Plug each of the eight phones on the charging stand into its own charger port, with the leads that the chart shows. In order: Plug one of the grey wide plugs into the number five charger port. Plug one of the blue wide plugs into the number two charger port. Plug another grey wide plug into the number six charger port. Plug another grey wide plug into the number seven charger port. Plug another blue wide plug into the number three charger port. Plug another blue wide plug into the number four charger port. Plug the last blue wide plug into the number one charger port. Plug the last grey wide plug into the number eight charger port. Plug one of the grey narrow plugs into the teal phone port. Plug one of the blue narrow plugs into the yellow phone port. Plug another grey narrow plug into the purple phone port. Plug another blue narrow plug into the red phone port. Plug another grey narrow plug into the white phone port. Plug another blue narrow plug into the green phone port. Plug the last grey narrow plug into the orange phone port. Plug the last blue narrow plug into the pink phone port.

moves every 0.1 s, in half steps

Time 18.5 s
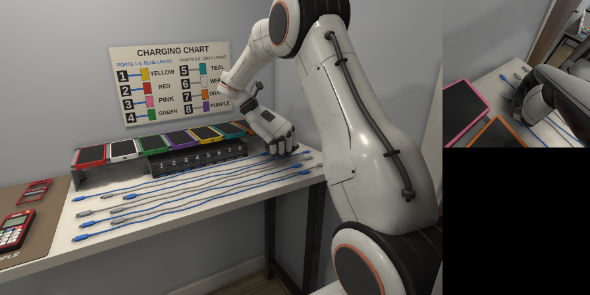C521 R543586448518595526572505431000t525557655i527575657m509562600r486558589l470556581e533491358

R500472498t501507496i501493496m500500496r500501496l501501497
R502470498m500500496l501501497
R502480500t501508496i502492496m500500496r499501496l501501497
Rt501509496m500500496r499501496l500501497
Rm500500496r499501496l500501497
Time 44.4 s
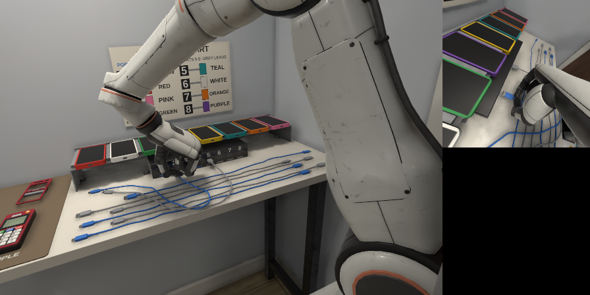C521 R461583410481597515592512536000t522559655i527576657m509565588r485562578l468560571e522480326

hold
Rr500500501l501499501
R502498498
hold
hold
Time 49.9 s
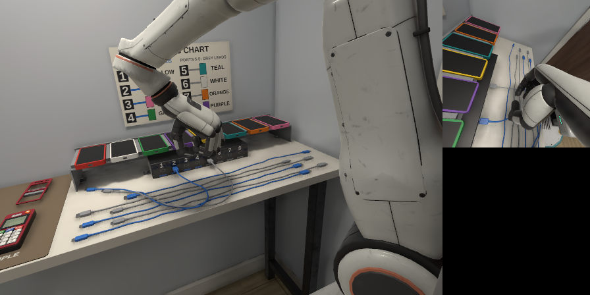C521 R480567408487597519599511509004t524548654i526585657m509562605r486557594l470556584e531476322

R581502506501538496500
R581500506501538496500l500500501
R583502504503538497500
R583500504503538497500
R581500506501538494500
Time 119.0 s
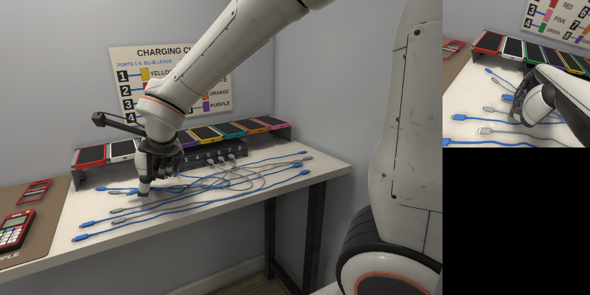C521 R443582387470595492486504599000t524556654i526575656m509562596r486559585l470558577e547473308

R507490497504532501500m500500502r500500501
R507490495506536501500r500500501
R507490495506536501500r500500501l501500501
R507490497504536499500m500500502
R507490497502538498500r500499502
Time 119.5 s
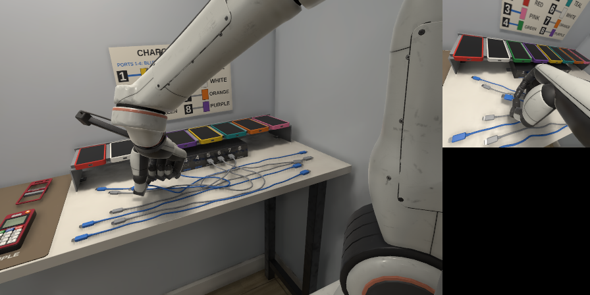C521 R444579387469595507518499598000t524556654i526575656m509562598r486559587l470557579e546473308

R507492497502538498500l500499501
R509492498505538497500m499500501
R511494498503536497500
R513492499503536497500m500500501
R514492501503536497500
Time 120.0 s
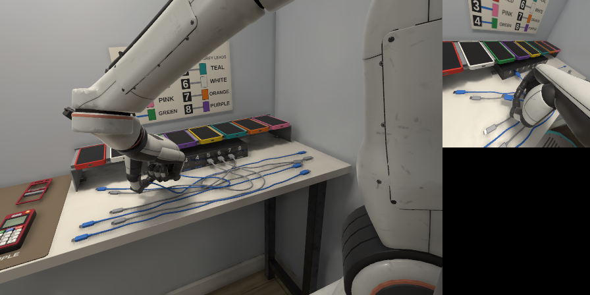C521 R447577388475595520551495586000t524556654i526575656m509562599r486558588l469556580e538474311

R516494502503538497500
R520494504503538497500
R525496506503536497500l501500501
R531496509503538497500
R542498515503538497500
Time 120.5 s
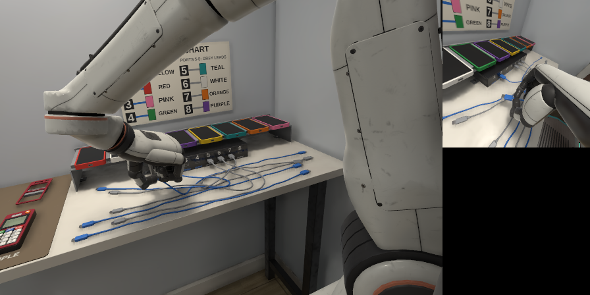C521 R453575389486594530577491563000t524556654i526575656m509562599r486558589l470556581e528476314

R558502523503536497500
R574508535503532497500
R582514545501528496500
R572520555501524496500
R538528566501516496500
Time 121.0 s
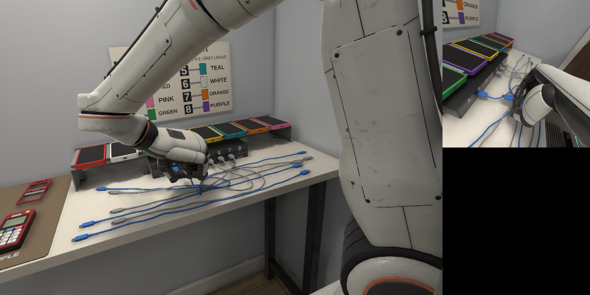C521 R472578400498594534592489539000t524556654i526576656m509562599r486558589l470556581e527476318

R507528567500510498500
R490522555
R487512538502500498500
R488504526
R492500517
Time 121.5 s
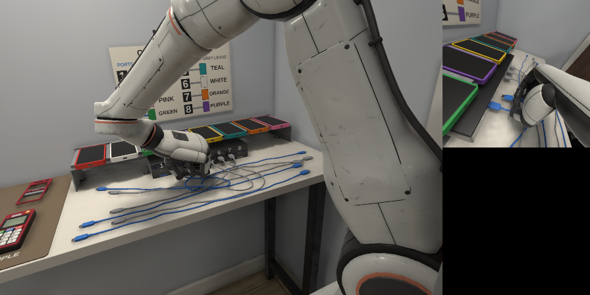C521 R471584413501594534593487535000t524556654i526576656m509562599r486558589l470556581e519480326

R498498508
Rl500501499
R502498500m500500499r500501499
Rr500501498l500501498
hold
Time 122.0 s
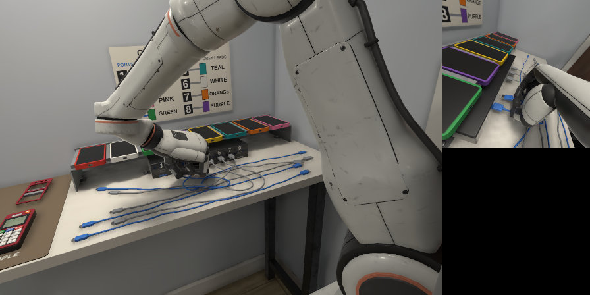C521 R471584414500594534593487535000t524556654i526575656m509562599r486558588l469557579e518481326

R502498500506500501500m500501499
R502498500516498502500
R502500500526496502500
R502500500530494503500
R500500502526494502500
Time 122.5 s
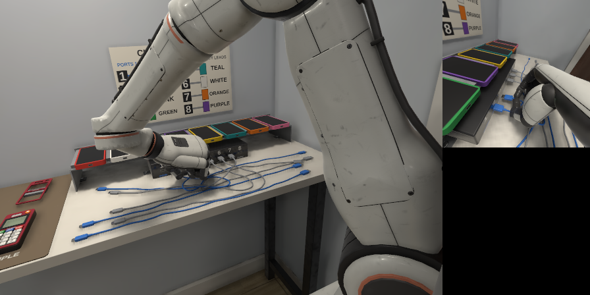C521 R470583415498587549592482535000t524556654i526575656m510562598r486558587l469557579e519480324

R502500500514498501500
R502500500504500501500
R502498500m499500501r500500501l501499501
hold
hold
R499498504500502498500
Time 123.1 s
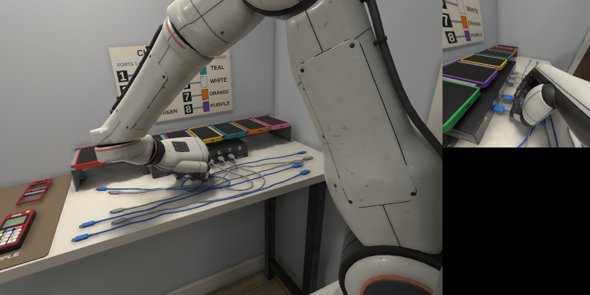C521 R470583416496584555592481535000t524556654i526576656m509562598r486558588l470556580e519480323

R496498507
R496498507502502498500
R501500506m500500501
R498500508
R498498508
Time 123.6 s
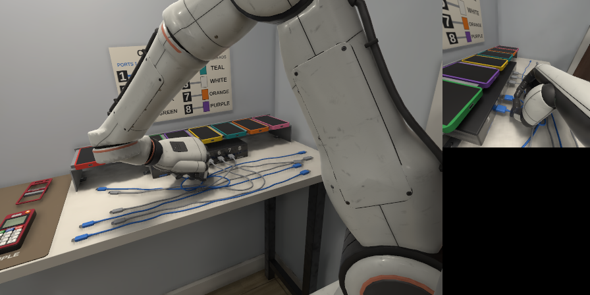C521 R469583417498583556592479534000t523556654i526576656m509562599r486558588l470556580e517481325

Rr500500501
Rm500500501l500500501
R499498506
hold
hold
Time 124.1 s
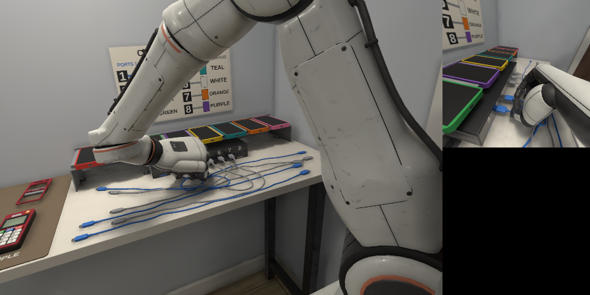C521 R469583417498583556592479534000t523556654i526576656m509562600r486558589l469556580e517481325

R500498502
R502498500500502500500
R502498500500506500500
R500500500498508500500
R499498504
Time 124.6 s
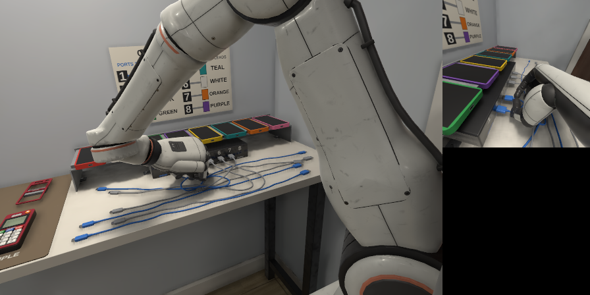C521 R469583417500583556593479531000t523556654i526576656m509562600r486558589l469556580e516481325

R501498506
R499500506
R498500508
R498498508t502505498i501495498l501500499
R496498507t502503499i500497499
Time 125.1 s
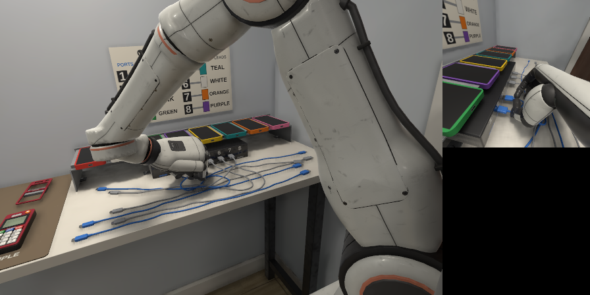C521 R469583417500583555593479531000t522556654i526576656m509562600r486558589l470556580e515482326

Rt503504498i501496498
Rt503503499
hold
Rl500500501
R498498508502500500500
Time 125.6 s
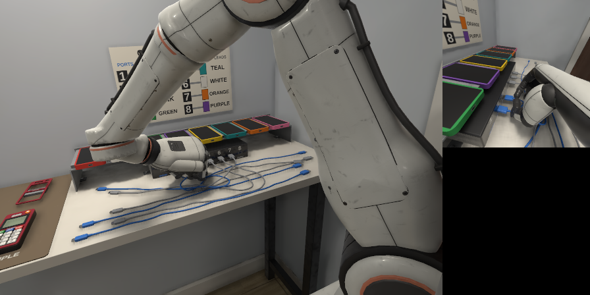C521 R469583417500583555593479531000t522557654i527576656m509562600r486558589l470556580e515482326

R496498509502500498500
R493498511
R493498513500500502500
R493498513499500504500
R493496513500500500500
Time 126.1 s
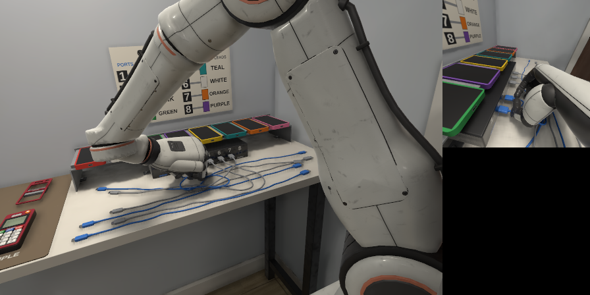C521 R469583418500583556593479531000t522557654i527577656m509562600r486558589l470556581e515482326

R491496514501500494500
R491498514
R491498514
hold
hold
R498500508i501496499
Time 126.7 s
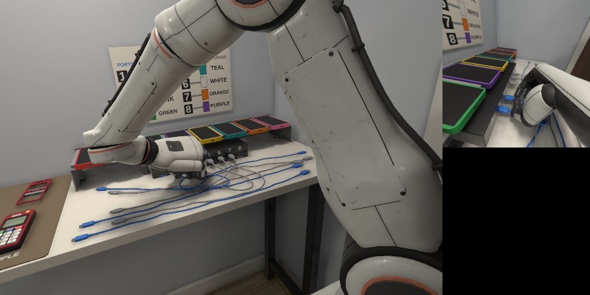C521 R469583418502583556592477531000t522557654i526577656m509562600r486558589l470556581e514483326

R502500500t502498500i500500499m500500502r500499502l500500501
R502500498t502494500i499506500m500500503r499500503l500500503
R502500500498500502500t502492501i499508501m500499505r500499504
R504500501490498508500t503491501i499507501m500500503r500500503l500500502
R504498501480494514500t503492501m500500502r500499502l501499502
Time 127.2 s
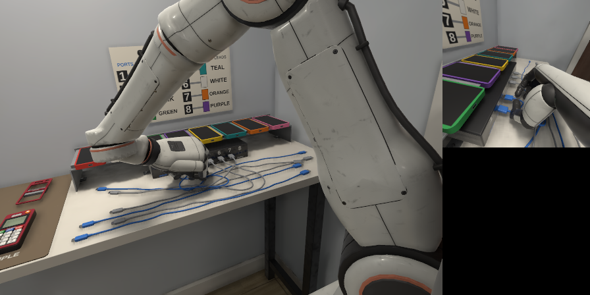C521 R469583418499584554592480533000t523552654i526584657m509561605r486557593l469556584e516481325

R504498501476490517500t503493501
R504498501473490519500
R504498501473490519500
R504498501473490519500
R506498501475490519500t500499501
